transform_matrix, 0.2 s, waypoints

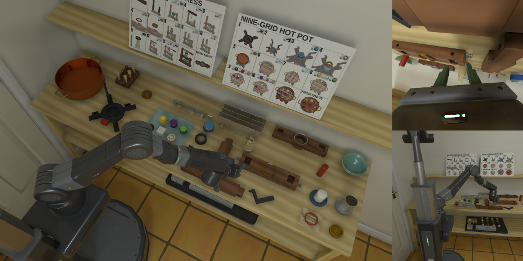R 538 -586 66, 73 -28 -63, 11 95 -30, 42. Base. Camera -104 -689 1336, 48 24 -85, 44 -90 0
matrix: -0.678 0.107 0.727 0.538 -0.154 0.947 -0.283 -0.586 -0.719 -0.304 -0.625 0.066; gripper: 0.042
base: 0.000 0.000 0.000

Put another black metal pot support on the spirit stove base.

matrix: -0.604 0.406 0.686 0.502 0.145 0.902 -0.406 -0.644 -0.784 -0.145 -0.604 0.056
